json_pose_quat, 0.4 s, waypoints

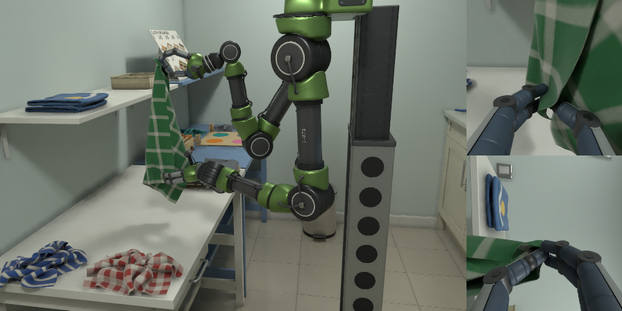R 568 -50 1385, 93 30 21, -24 7 97, 0, tips 0 -4 142, 12 4 144, -12 6 145. L 563 -11 978, 96 -16 -24, -17 -99 1, 0, tips 0 5 146, 12 -3 147, -12 -5 147. Base. Camera 19 1291 1451, 22 -94 -28, -98 -22 -3
{"right": {"position": [0.568, -0.050, 1.385], "rotation": [0.499, 0.334, 0.534, 0.595], "gripper": 0.000, "thumb": [0.000, -0.004, 0.142], "index": [0.012, 0.004, 0.144], "middle": [-0.012, 0.006, 0.145]}, "left": {"position": [0.563, -0.011, 0.978], "rotation": [0.054, 0.785, -0.065, 0.613], "gripper": 0.000, "thumb": [0.000, 0.005, 0.146], "index": [0.012, -0.003, 0.147], "middle": [-0.012, -0.005, 0.147]}, "base": [0.000, 0.000, 0.000]}

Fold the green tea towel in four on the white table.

{"right": {"position": [0.578, -0.073, 1.373], "rotation": [0.483, 0.341, 0.550, 0.589], "thumb": [0.000, 0.012, 0.132], "index": [0.012, -0.008, 0.137], "middle": [-0.012, -0.009, 0.137]}, "left": {"position": [0.575, 0.018, 0.987], "rotation": [0.012, 0.770, -0.131, 0.625], "thumb": [0.000, -0.022, 0.129], "index": [0.012, 0.019, 0.136], "middle": [-0.012, 0.016, 0.135]}}
